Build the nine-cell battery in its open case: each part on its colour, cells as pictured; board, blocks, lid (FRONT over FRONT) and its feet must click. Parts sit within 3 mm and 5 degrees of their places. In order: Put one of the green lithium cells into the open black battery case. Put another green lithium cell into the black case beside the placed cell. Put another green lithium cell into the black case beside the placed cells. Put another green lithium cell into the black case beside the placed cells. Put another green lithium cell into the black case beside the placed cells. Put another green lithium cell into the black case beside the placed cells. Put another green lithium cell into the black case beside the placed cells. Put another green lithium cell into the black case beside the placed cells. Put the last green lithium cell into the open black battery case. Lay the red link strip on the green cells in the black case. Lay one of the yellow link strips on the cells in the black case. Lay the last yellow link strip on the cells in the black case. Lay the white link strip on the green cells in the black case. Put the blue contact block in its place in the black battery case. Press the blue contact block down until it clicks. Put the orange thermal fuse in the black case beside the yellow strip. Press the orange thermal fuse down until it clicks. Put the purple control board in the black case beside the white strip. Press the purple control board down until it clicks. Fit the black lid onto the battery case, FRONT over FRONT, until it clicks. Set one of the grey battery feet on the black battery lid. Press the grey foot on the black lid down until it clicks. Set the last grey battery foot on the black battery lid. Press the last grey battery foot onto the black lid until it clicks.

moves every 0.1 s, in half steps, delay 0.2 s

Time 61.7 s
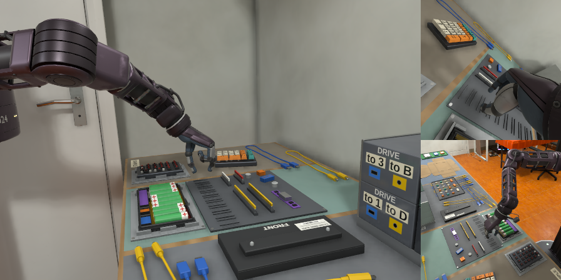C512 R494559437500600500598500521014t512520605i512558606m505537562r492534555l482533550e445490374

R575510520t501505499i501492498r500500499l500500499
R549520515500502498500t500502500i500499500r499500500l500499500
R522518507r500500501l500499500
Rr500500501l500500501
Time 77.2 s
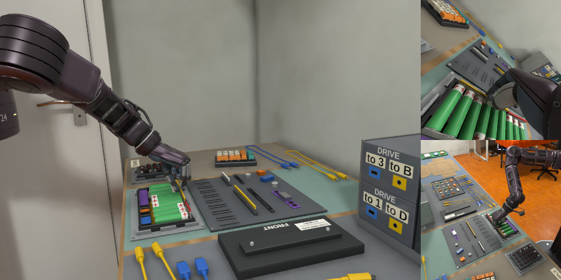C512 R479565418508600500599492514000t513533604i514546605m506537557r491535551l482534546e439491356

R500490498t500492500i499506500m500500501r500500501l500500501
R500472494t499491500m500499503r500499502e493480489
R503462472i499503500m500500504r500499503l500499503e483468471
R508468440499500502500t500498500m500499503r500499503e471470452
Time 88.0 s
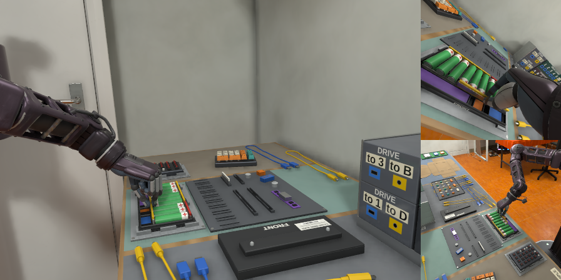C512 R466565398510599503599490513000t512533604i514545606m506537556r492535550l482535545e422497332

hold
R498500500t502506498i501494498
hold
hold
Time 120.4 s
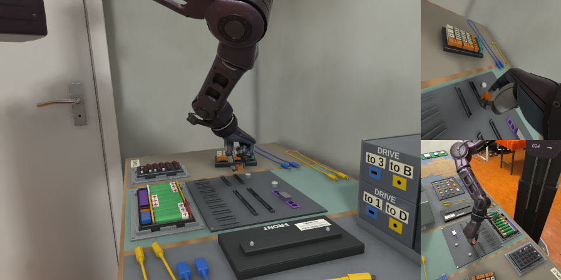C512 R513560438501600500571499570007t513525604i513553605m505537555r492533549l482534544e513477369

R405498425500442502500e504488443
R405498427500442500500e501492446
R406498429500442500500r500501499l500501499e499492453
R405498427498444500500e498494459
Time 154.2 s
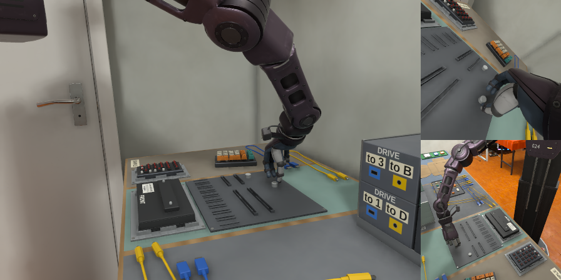C512 R538565431500600500474500597026t513520604i520559605m505559605r492534556l482533550e512479372

R499510502500500498500
R498500500
hold
hold
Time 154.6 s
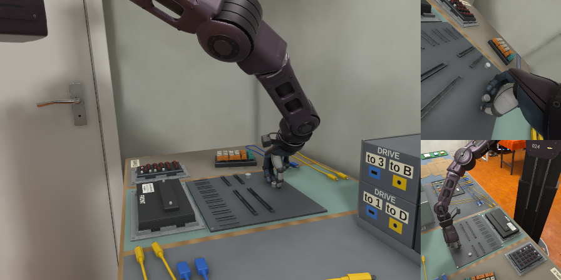C512 R537569432500600500474500596026t513520604i520559605m505559605r492534556l482533550e509482375

Rt500505500i500496500m500496500
hold
Rt500505500i500496500m500496500
Rt500504500i500496500m500496500
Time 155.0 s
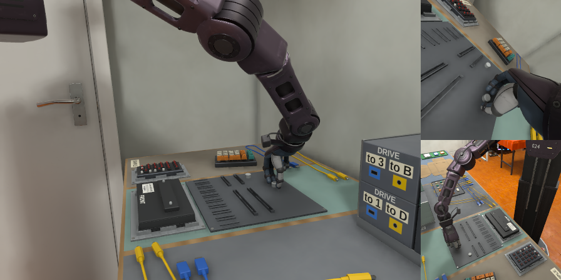C512 R537569431500600500474500597023t513522604i520557605m505557605r492534556l482533550e509482375

Rt500504500i500496500m500496500
Rt500504500i500496500m500496500
Rt500504500i500496500m500496500
Rt500499500m500496500
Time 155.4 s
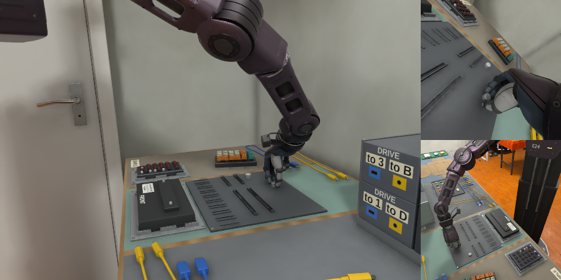C512 R537569431500600500474500597013t513527604i520552605m505552605r492534556l482533550e509482375

Rt500503499i500499500m500499500
Rt501509497i499497499m500498499r500500498l500500498
Rt501514496i499496499m500497498l501500498
Rt501510497i499497498m500497498r500500497
R496488501i499495498m500496498l501501498
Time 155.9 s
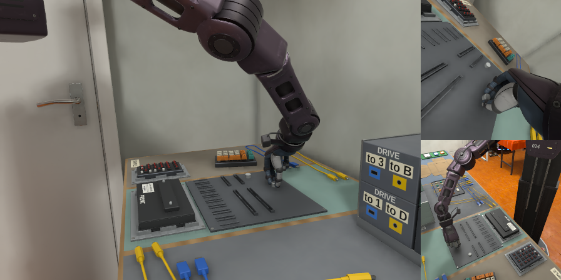C512 R537569431500600500474500597011t513527604i520551606m505550605r492534556l482533550e509482375

R496468499i499494498m500495498r500500498l501500498
R483452490500492500500t500509497r500500498
R458450473500476500500r500500498l500500498
R434458457500458500500t500510497r500500498l500500498
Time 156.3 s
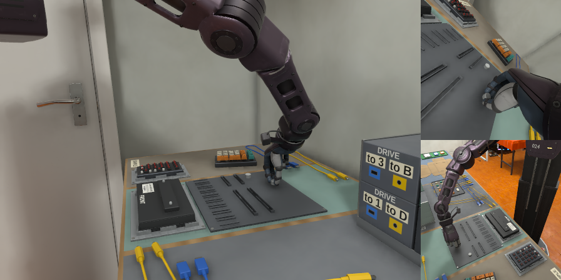C512 R537567431500600500474500596009t513529604i520551605m505550605r492534553l483533547e511480373

R417472447500446500500t501511497i499494498r500500498
R409484442500440500500t501513496i499493498m499494498r500500498l500500498
R407490441500436500500r500501498
R406490439498434500500m500494497l500501499
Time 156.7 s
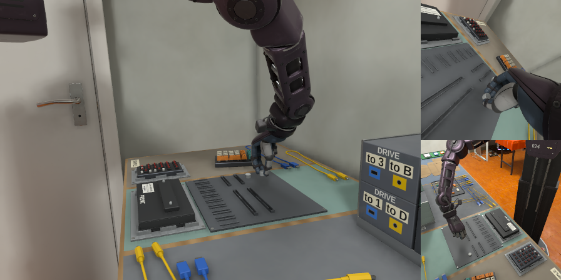C512 R527559425501600500453500588009t513529604i520551605m505550605r492533550l482533545e516471363

R407492441499436502500t501512496r500501499l500501499
R407492441499434502500e504480484
R407492441500436500500
R409490440500436500500r500501499l500501499
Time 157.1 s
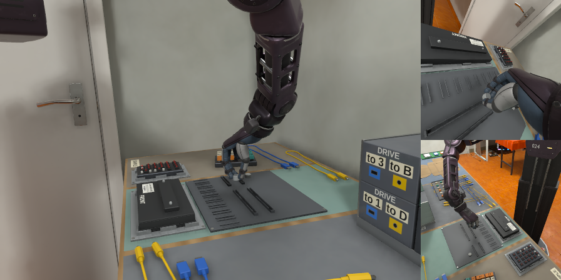C512 R510557414501600500422501563008t513529604i520551605m505550605r492534548l482534544e517467356

R407490441500436500500
R411490442498438500500
R412492444498438500500
R424500453498450500500
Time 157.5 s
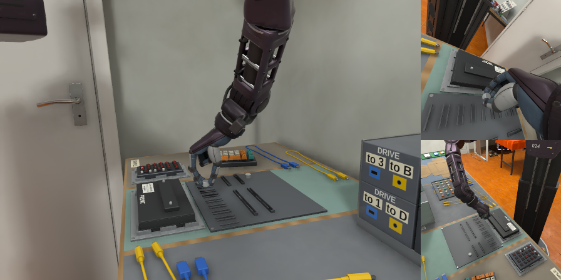C512 R493556402501600501403501526008t513529604i520551605m505550605r492535547l482535543e518464354

R444512467498466500500
R468516481
R484512492500494502500
hold
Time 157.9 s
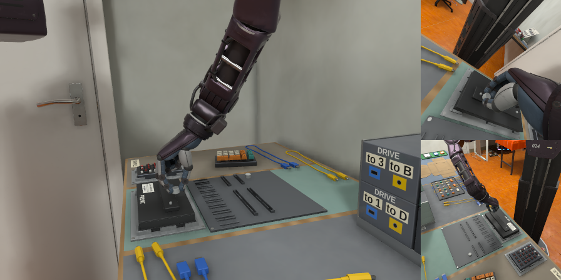C512 R480555393501600501400501493008t513529604i520551605m505550605r492535547l482535542e518464356

R498500500500500500500
hold
hold
hold
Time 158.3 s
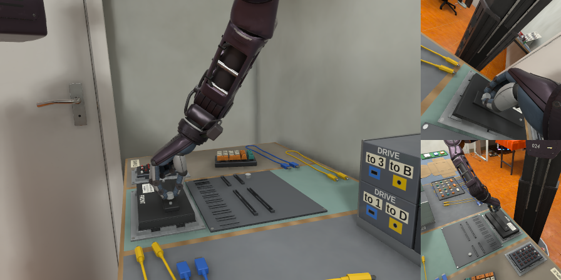C512 R478557392500600501400500491008t513529604i520551605m505550605r492535547l482535542e518465356

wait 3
R500500502
hold
hold
R498500500t502512496i498492497r499501499
hold
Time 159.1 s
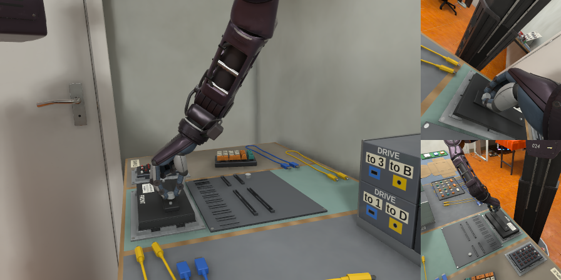C512 R478557392500600500400500491008t513529604i520551605m505550605r492535547l482535542e518465356

hold
R494506501498500499500
R492514502496500499500
R494518501496500499500
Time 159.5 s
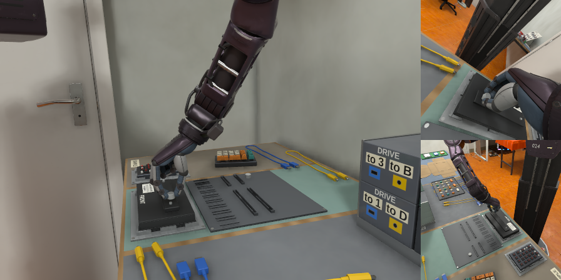C512 R478557392500600500400500491008t514529604i520551605m505550605r491536547l482535542e518465356

R496516501
R498510500
hold
hold
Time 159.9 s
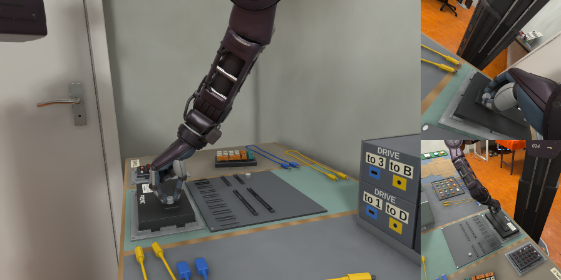C512 R478560392501600498400501491008t514529604i520551605m505549604r491536547l482535542e518467359

hold
R498500500t500507498i499496499m500497499
R498498500t500501500i500499500m500499500
R498494500t500498500i500502500m500502500
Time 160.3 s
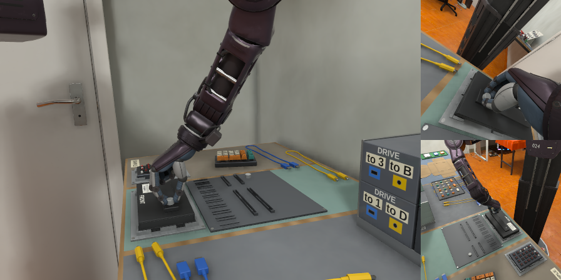C512 R477560392501600498400501491008t514529604i520550605m505549604r491536547l482535542e517467359

R498490500t500496500i500504500m500504500
R496484501
R492482502
R484484500r500499503l500499503
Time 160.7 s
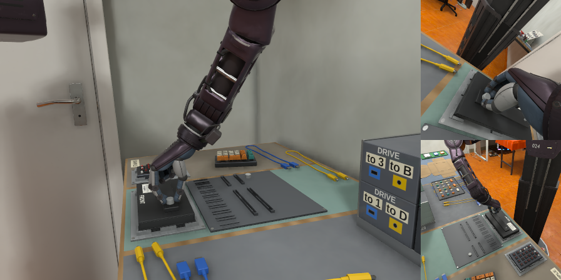C512 R477560392501600498400501491013t513526605i520553605m505551605r491536547l482535542e518466359

R475490500m500501500
R473498499t499499500r500498506l501498505
R475504500m500501501r500500504l500499502e496514499
R484508500r500500503l501498503e494518493
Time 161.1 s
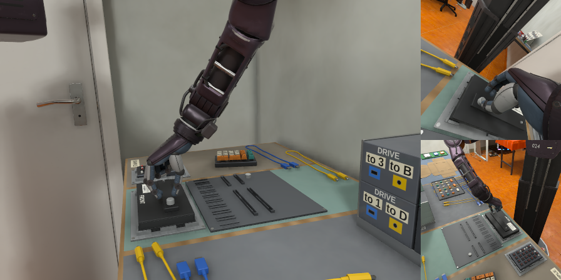C512 R475557392501600498400501491018t513524604i520555605m506554605r491535549l481534545e518465359

R492512500r500500502e494518491
R498516500l501499502e495514497
R498520500r500500502
Rr500500501l500501501
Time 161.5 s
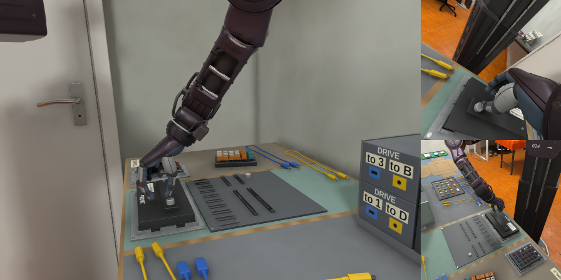C512 R472558392501600498400501491018t513524604i520555605m506555606r491534553l482532548e517468358

hold
R500518498r500499501
Rl500500501
hold
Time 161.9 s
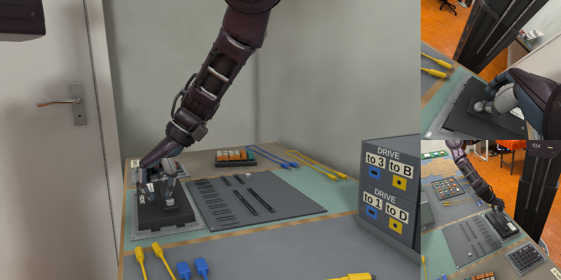C512 R472558393502600498400502491019t513524604i520555605m506555606r491534555l482532549e517468358

R500506500t499494502i500504500m500504500
R500488502t499493502
R515476517499510502500
R535472543500526502500t499495500
R556484566500544502500t500500499
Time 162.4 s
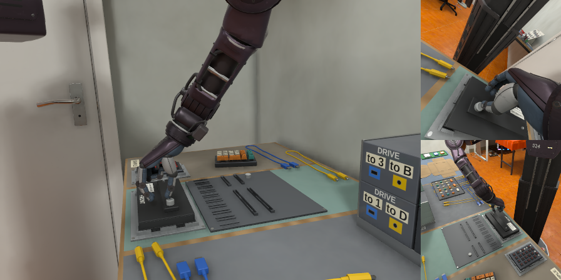C512 R472558392502600498400502491023t513522605i520558605m506557606r491534556l482532550e517468358

R567498580502556501500t500502499
R573508585502562500500
R575512586502564500500
R576514588502564500500
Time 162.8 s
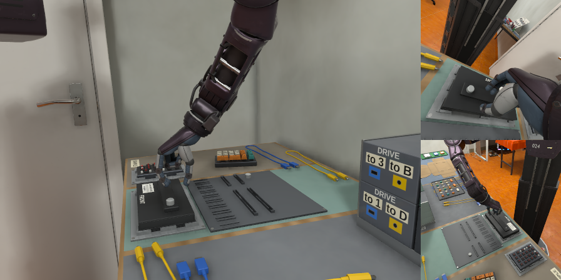C512 R481555403500600498401500514028t512518605i520559605m506559606r491534556l482532550e518466357

R575514586502564500500
R573514587501564498500
R573512587501562498500
R573512587501562498500
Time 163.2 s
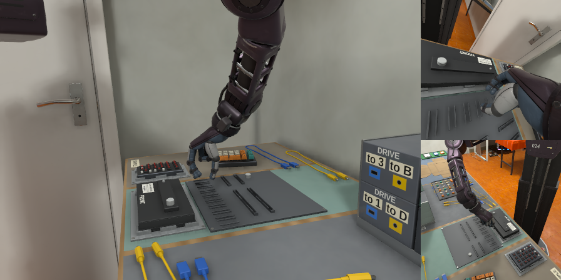C512 R496557419499600499415500553027t512519605i520559605m506559606r491534556l482532550e517469361

R573512587502564500500
R573514585501564498500
R568514582501560498500
R557518570501548498500
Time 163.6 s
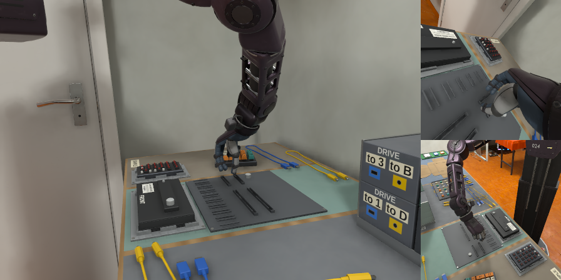C512 R510560435499600499443500582027t512519605i520559605m506559606r491534556l482532550e515473369

R539524548501530498500
R521524526
R506514509500504498500
hold
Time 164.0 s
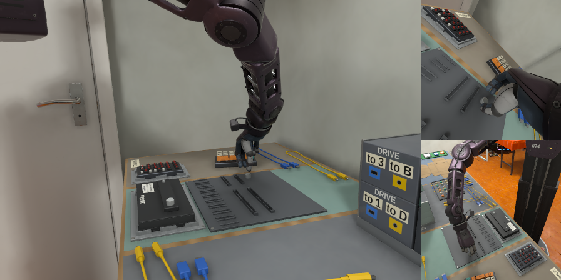C512 R522563448499600500472500596027t512519605i520559605m506559606r491534556l482532550e511478379

hold
hold
hold
hold
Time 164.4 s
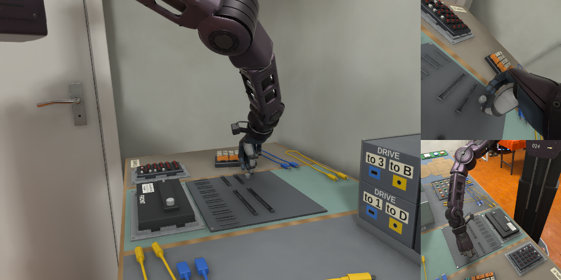C512 R523565449500600500474500597027t512519605i520559605m506559606r491534556l482532550e509480381

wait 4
R496498499
hold
hold
hold
R498514500
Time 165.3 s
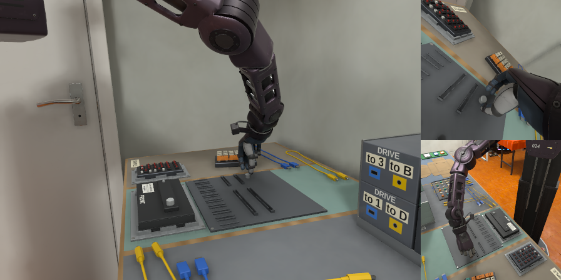C512 R522565449500600500474500597027t512519605i520559605m506559606r491534556l482532550e509479381

R499526502
R496524501
hold
R498500500
hold
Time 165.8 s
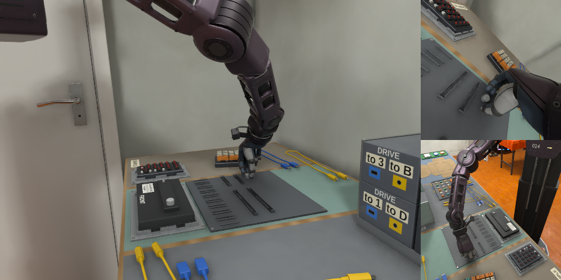C512 R522569449500600500474500597027t512519605i520559605m506559606r491534556l482532550e506483383

hold
Rt500505500i500495500m500494500
hold
Rt500505500i500495500m500494500
Rt500504500i500494500m500494500
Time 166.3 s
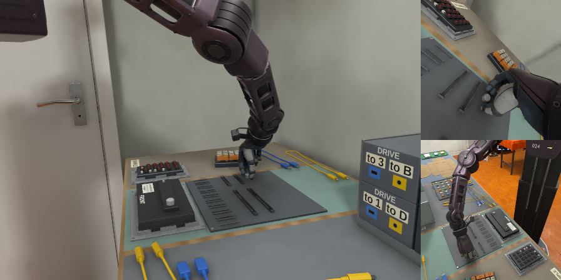C512 R523569449500600500474500597025t512520605i520558605m506558606r491534556l482532550e506483383

Rt500504500i500495500m500494500
Rt500504500i500494500m500494500
Rt500500499i500494500m500499499
Rt500503499i500498499m500498498
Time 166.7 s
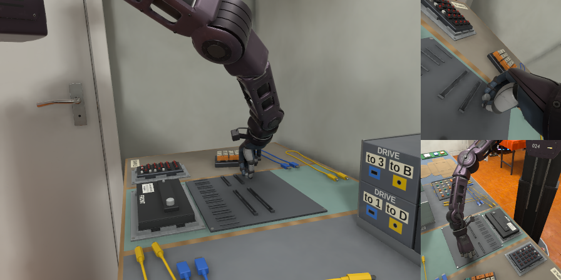C512 R522569450500600500474500597012t512526605i520551606m506550606r491534556l482532550e506483383

Rt501509498i499498499m499496498r500500499l500500499
Rt502514496i499497498m499494498r500500497l501500498
R498488499t501512497
R496470499t501510497i499495498l501501498
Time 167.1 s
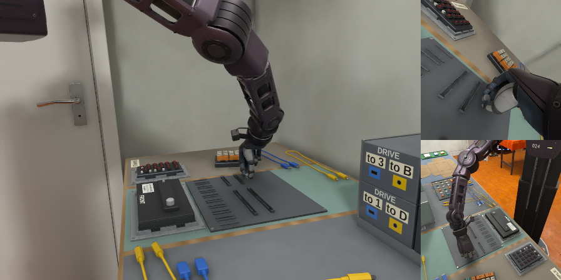C512 R523569449500600500474500597010t512525605i520549606m506548605r491533556l482532550e506483383

R484454494502492500500i498494498r500500498l501500498
R463450483502478500500r500500498l501500498
R442458473500460500500
R428470467500448500500t501512496m500494497r500500498l500500498
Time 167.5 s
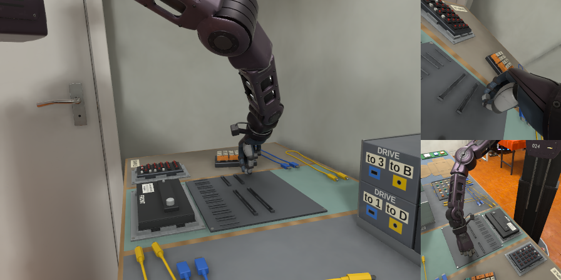C512 R521563449500600500471500596009t513527604i520549605m505548606r492533552l483533547e511477379

R419482467498440500500t501513496i499493497m500493497r500500498
R418490463498438500500i499492497r500500498l500500498
R417490465500436500500r500501498l500501498
R418490463500436500500
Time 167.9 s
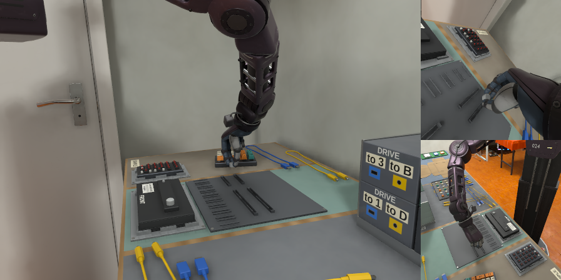C512 R510559444500600500446500584009t513527604i520549605m505548605r492533550l482533545e514473375

R419490465500436500500
R418490463498438500500
R417490463498438500500t500513496r500501499l500501499
R417490465498438500500
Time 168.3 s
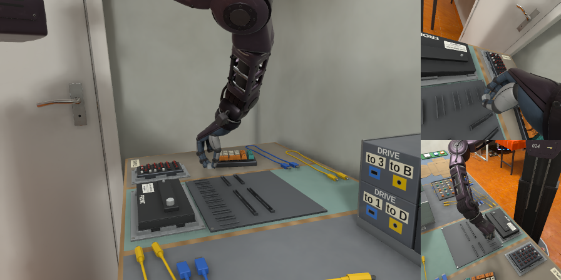C512 R495557437501600501416500555008t513527604i520549605m505547605r492534548l482534543e514472375

R419492465500438500500
R419492465500438500500
R430498468500448500500r499501499
R445510477498466500500
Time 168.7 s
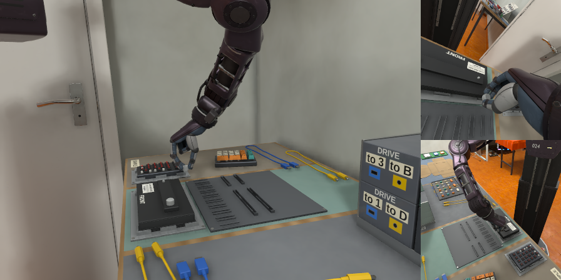C512 R480555430501600500401501517008t512527604i520549605m505548606r492535548l482535543e514471378

R466516486498484500500
hold
R496504499500498500500
hold
